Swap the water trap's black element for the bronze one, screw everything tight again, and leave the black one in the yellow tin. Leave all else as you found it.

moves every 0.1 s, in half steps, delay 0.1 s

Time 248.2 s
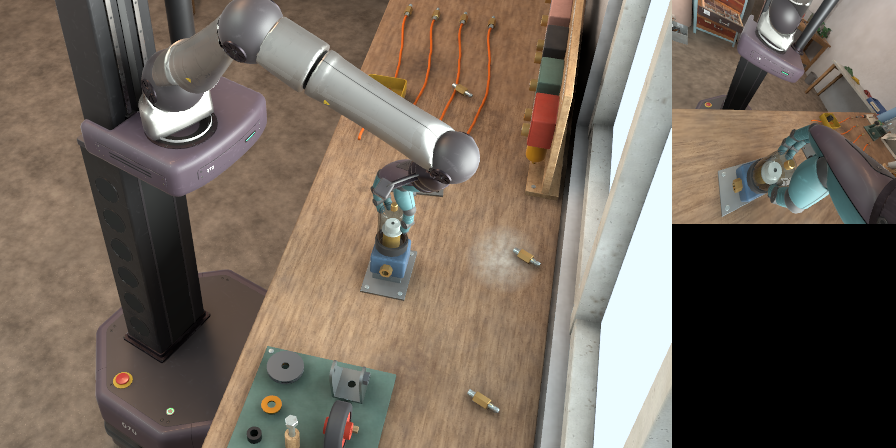C545 R526759513500600500453500588044t513516624i524576625m506575625r490543556l478542551e468676526

R494500499500608498500
R494500501500634500500
R496500501500646500500t506529493m500490498
R496500501502650500500
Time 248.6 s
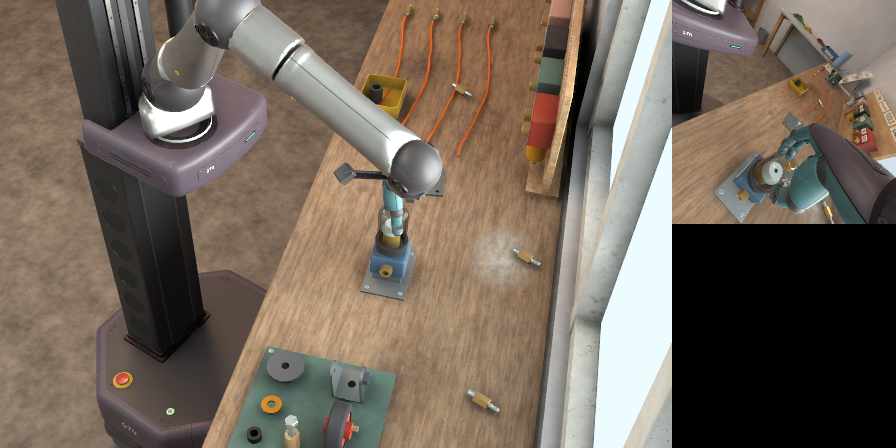C545 R526759513500600499520501598044t511516624i524575625m506575625r490543556l478542551e457668528

R496500501502650500500e432430574
R496500501501650498500
R496500501500648500500t508528493
R496500501500644500500
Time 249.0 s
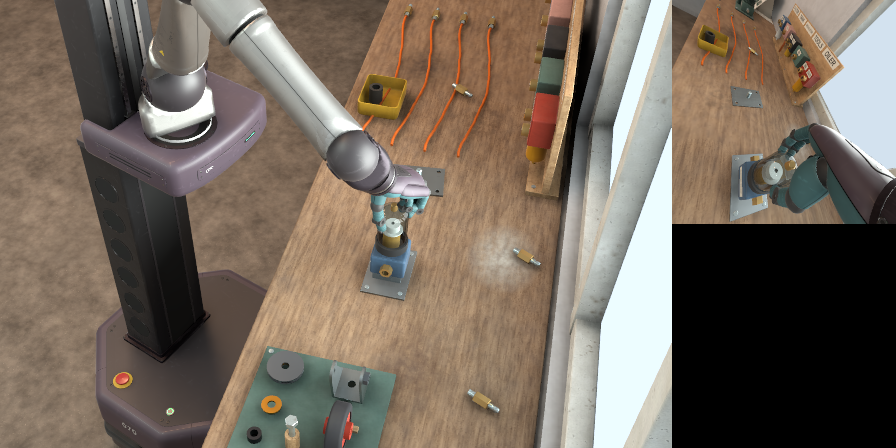C545 R526759513499600500582501557044t512516624i524576625m506575625r490543556l478542551e449659537

R494500501500636500500
R495500503500618498500t507527494
R495500503500598498500
R497502505500582500500
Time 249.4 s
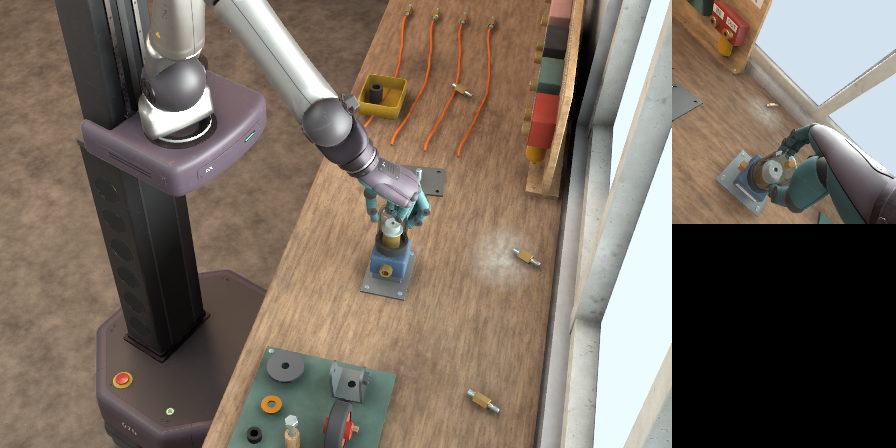C545 R525759513499600500599501485044t514517624i524577625m506576625r490543556l478542551e443652553

R497500505500572500500
R497500505500566500500t505525494m500490497
R499500504500562500500e534504572
R499502504500560500500
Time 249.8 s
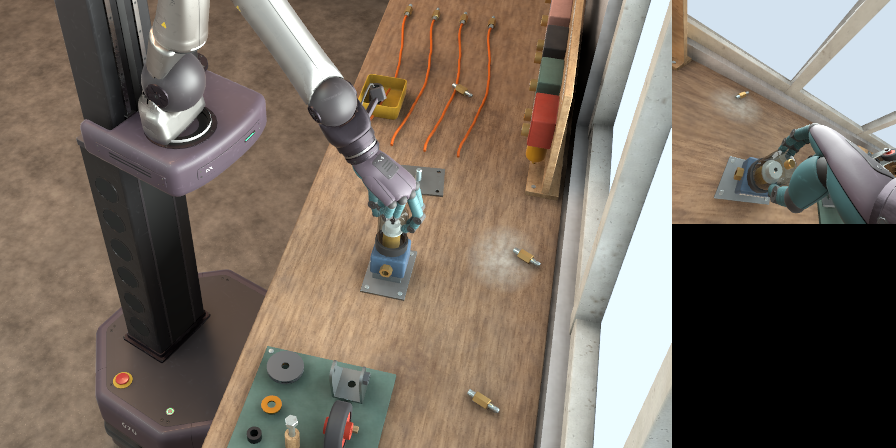C545 R525759513499600500584501446044t514517624i524577625m506576625r490543556l478542551e446650565

R499502504500560500500t505526494e543512574
R499502504500564500500
R499502502500574500500t506527493i498484497m500489497
R499500502500586500500e575542605
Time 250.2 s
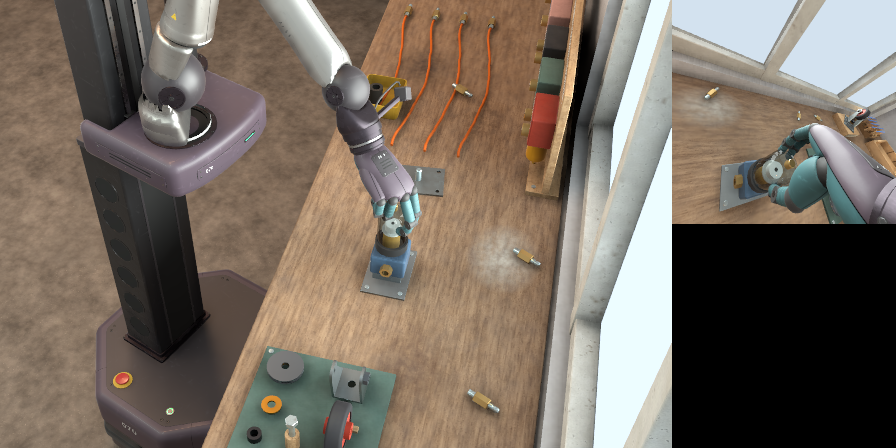C545 R525759513500600501560501420044t514517624i524577625m506576625r490543556l478542551e453652577

R499500502500600500500
R499500502500618500500
R500500502498634500500t504528493
R500500502498644500500
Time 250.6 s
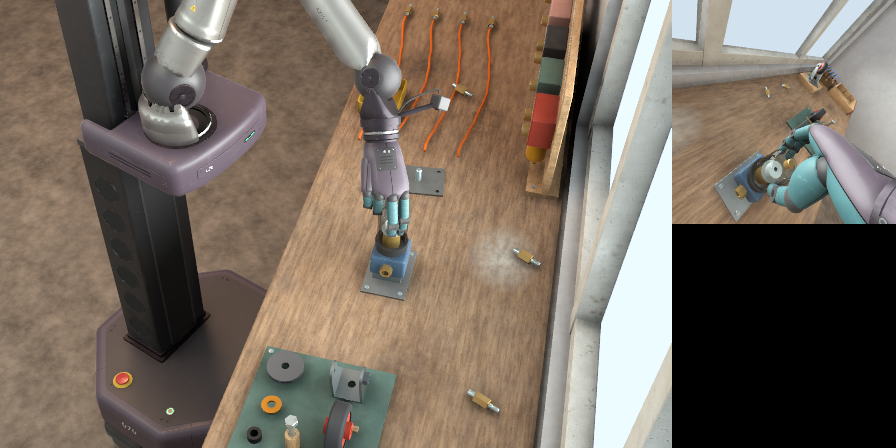C545 R525759513500600501504501400044t516517624i523577625m506575625r490543556l478542551e467660594

R500500502500648500500
R500500500500648500500
R498500500502648500500
R498500500502648500500
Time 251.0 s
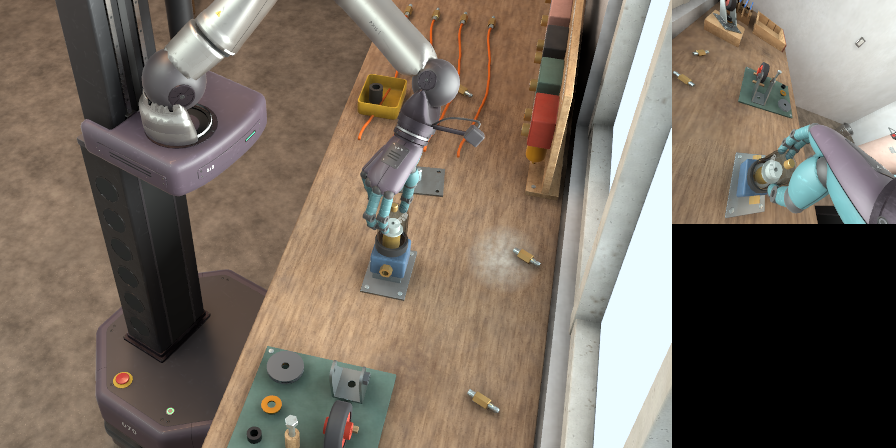C545 R525759513500600500427500431044t515517624i523577625m506575625r490543556l478542551e487678600

R498500499502636500500t503527493
R498500499500610500500
R496500499500574500500
R496500499502540500500
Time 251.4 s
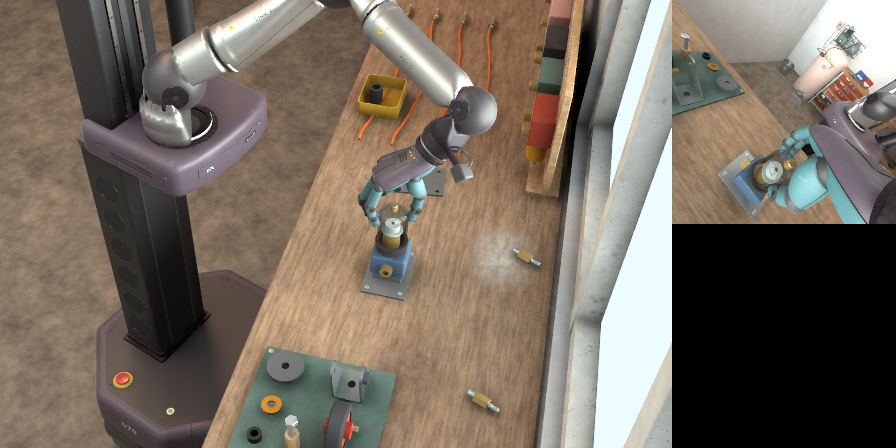C545 R525759513500600499400500498044t515517624i523577625m506575625r490543556l478542551e500690587

hold
hold
hold
R496498499500498500500t502522495i499488498m500492498
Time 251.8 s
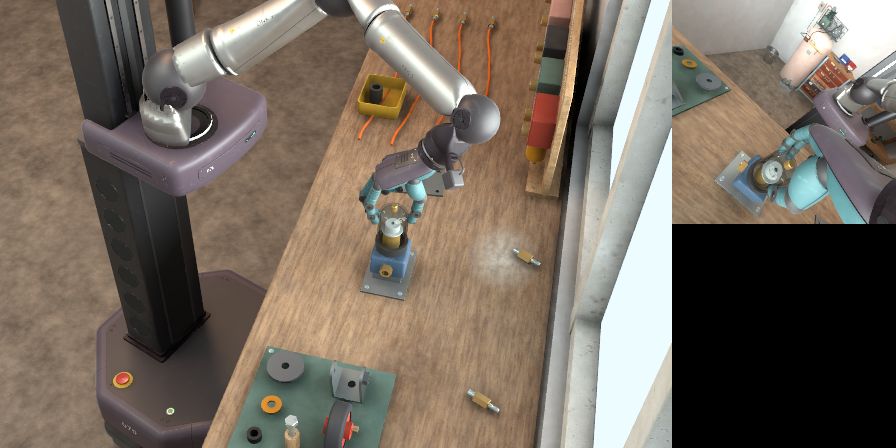C545 R525759513500600500400500510044t515517624i523576625m506575625r490543556l478542551e501692583

R496498499500492500500t501509499i500495499m500497499
R496498499500478500500t500499500i500501500m500501500
R496498499500460498500t500497500i500503500m500503500
R496498499500426498500t500496500i500505500m500505500
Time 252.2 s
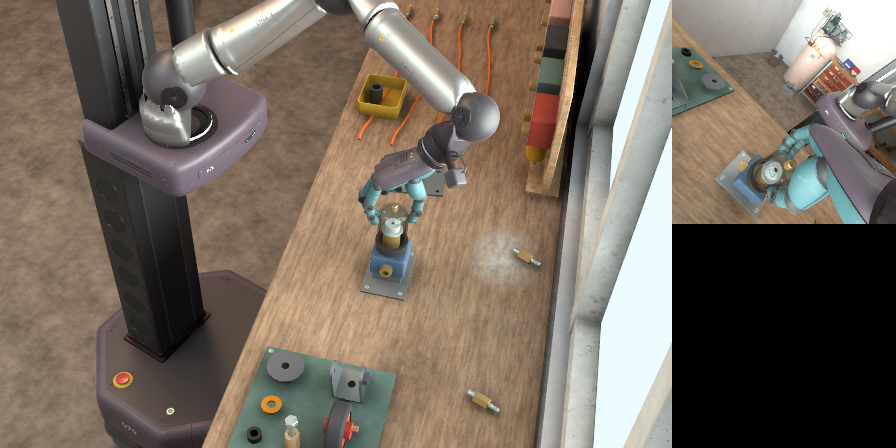C545 R525759513500600500400500502047t515514624i524577625m506576625r490543556l478542551e501692584

R498498499500390498500t500495500i500506500m500507500r500499502l500500502
R498498500500366500500i500503500m500504500r500498506l500499503
R498498500498356500500t500499500r500499505l501497504
R498498500498352500500t500501500r500499503l501498505
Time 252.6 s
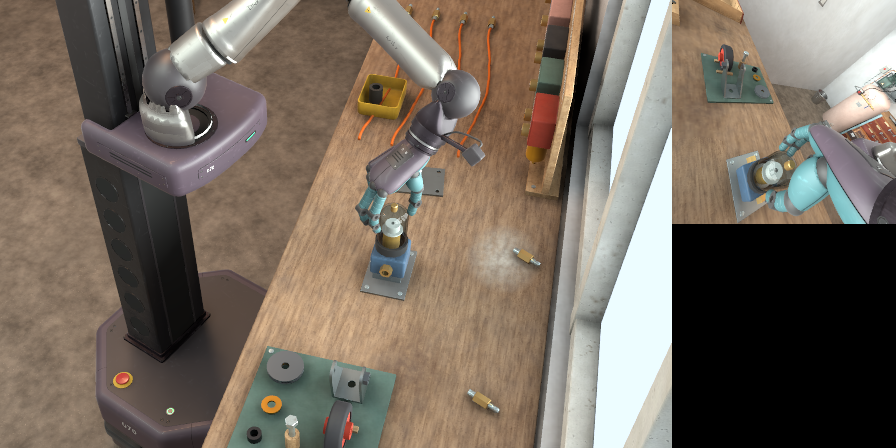C545 R525759513501600501418501443058t515509624i524583625m506582625r490541559l478541553e494684595

R498498500498352500500r500498503l500500503
R498498500498352500500t500501500r500498503l500500503
R498500500498358499500r500499503
R500500500500372498500m501500501l501499502
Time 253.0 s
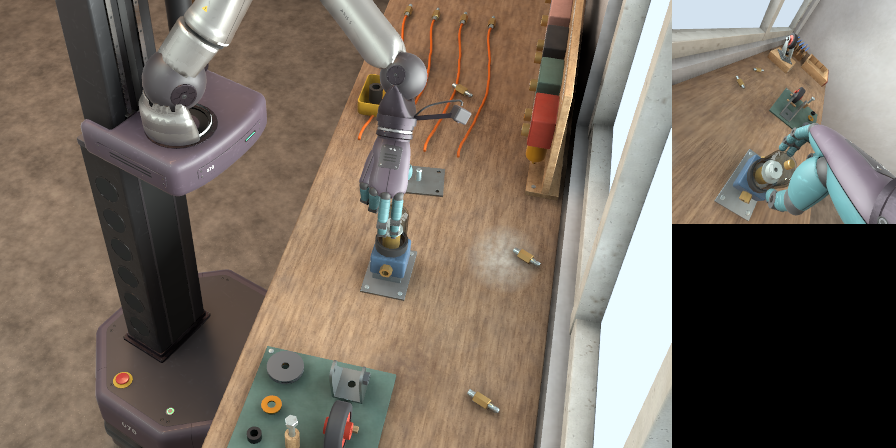C545 R525759513499600501500501400057t515511624i524582625m506582625r490539564l478539558e471663597

R498500500500388498500r500501502
R500498500500402498500
R498496500500418498500e427462405
R498494500500432498500
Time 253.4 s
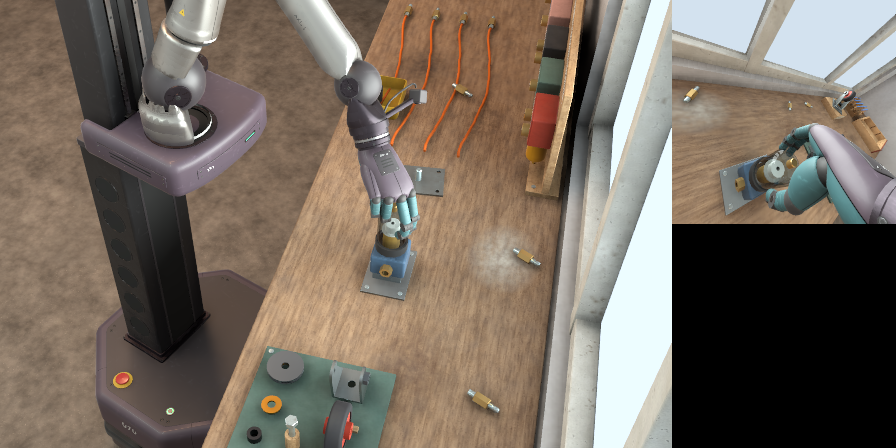C545 R525760513499600501553502415057t515511624i524582625m507582626r490540566l479539559e459655584

R498494499500440498500e451484426
R498496499500444498500
R498496499500446498500
R496496499500446498500e463496433
